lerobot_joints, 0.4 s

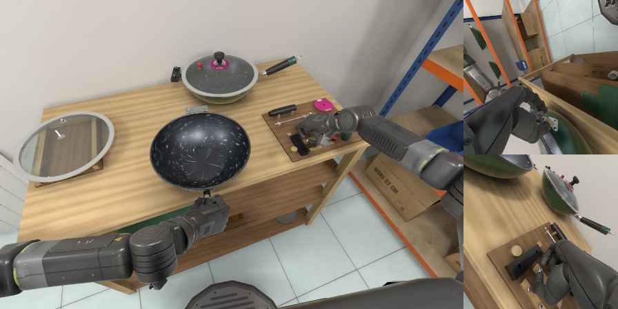R joints 43 52 -56 72 74 -38 -23, 554 -374 13, 9 -9 -99, 86 50 3, 5, tips 18 32 106, 18 62 108, 6 43 74, -10 40 66, -21 39 60. L joints 45 36 -92 132 -3 -61 -24, 336 0 90, 87 -1 -49, 19 93 31, 19, tips 16 -27 124, 24 -59 125, 7 -63 125, -10 -43 56, -22 -42 51. Torso joints 386. Base. Head -10 52. Camera 66 -15 631, 60 -11 -79, -17 -98 0
{"right_j1.pos": 43.3, "right_j2.pos": 52.5, "right_j3.pos": -55.5, "right_j4.pos": 72.1, "right_j5.pos": 73.5, "right_j6.pos": -38.4, "right_j7.pos": -22.7, "right_grip.pos": 6, "right_thumb_x.pos": 17.5, "right_thumb_y.pos": 32.3, "right_thumb_z.pos": 106.4, "right_index_x.pos": 18.0, "right_index_y.pos": 62.4, "right_index_z.pos": 108.1, "right_middle_x.pos": 6.0, "right_middle_y.pos": 43.2, "right_middle_z.pos": 73.9, "right_ring_x.pos": -9.8, "right_ring_y.pos": 40.1, "right_ring_z.pos": 65.8, "right_little_x.pos": -21.2, "right_little_y.pos": 39.1, "right_little_z.pos": 59.6, "left_j1.pos": 44.6, "left_j2.pos": 36.0, "left_j3.pos": -92.1, "left_j4.pos": 131.5, "left_j5.pos": -3.3, "left_j6.pos": -60.6, "left_j7.pos": -24.3, "left_grip.pos": 19, "left_thumb_x.pos": 16.1, "left_thumb_y.pos": -27.4, "left_thumb_z.pos": 124.0, "left_index_x.pos": 24.3, "left_index_y.pos": -59.4, "left_index_z.pos": 125.2, "left_middle_x.pos": 6.8, "left_middle_y.pos": -62.7, "left_middle_z.pos": 125.2, "left_ring_x.pos": -10.0, "left_ring_y.pos": -43.0, "left_ring_z.pos": 55.5, "left_little_x.pos": -21.9, "left_little_y.pos": -41.7, "left_little_z.pos": 50.6, "t1.pos": 385.7, "forward.pos": 0.0, "left.pos": 0.0, "turn_left.pos": 0.0, "pan.pos": -9.9, "tilt.pos": 52.1}

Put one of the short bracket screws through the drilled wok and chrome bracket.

{"right_j1.pos": 43.3, "right_j2.pos": 52.5, "right_j3.pos": -55.5, "right_j4.pos": 72.2, "right_j5.pos": 73.5, "right_j6.pos": -38.4, "right_j7.pos": -22.7, "right_grip.pos": 0, "right_thumb_x.pos": 17.5, "right_thumb_y.pos": 37.3, "right_thumb_z.pos": 106.4, "right_index_x.pos": 19.1, "right_index_y.pos": 53.1, "right_index_z.pos": 108.4, "right_middle_x.pos": 5.9, "right_middle_y.pos": 43.3, "right_middle_z.pos": 74.2, "right_ring_x.pos": -10.2, "right_ring_y.pos": 40.1, "right_ring_z.pos": 65.4, "right_little_x.pos": -21.8, "right_little_y.pos": 39.3, "right_little_z.pos": 59.0, "left_j1.pos": 44.6, "left_j2.pos": 36.0, "left_j3.pos": -92.1, "left_j4.pos": 131.5, "left_j5.pos": -3.3, "left_j6.pos": -60.6, "left_j7.pos": -24.3, "left_grip.pos": 3, "left_thumb_x.pos": 16.4, "left_thumb_y.pos": -49.5, "left_thumb_z.pos": 116.9, "left_index_x.pos": 23.4, "left_index_y.pos": -55.9, "left_index_z.pos": 124.0, "left_middle_x.pos": 5.5, "left_middle_y.pos": -47.2, "left_middle_z.pos": 117.9, "left_ring_x.pos": -10.2, "left_ring_y.pos": -43.3, "left_ring_z.pos": 56.0, "left_little_x.pos": -21.5, "left_little_y.pos": -41.7, "left_little_z.pos": 50.7, "t1.pos": 385.7, "forward.pos": 0.0, "left.pos": 0.1, "turn_left.pos": 0.0, "pan.pos": -10.0, "tilt.pos": 52.1}
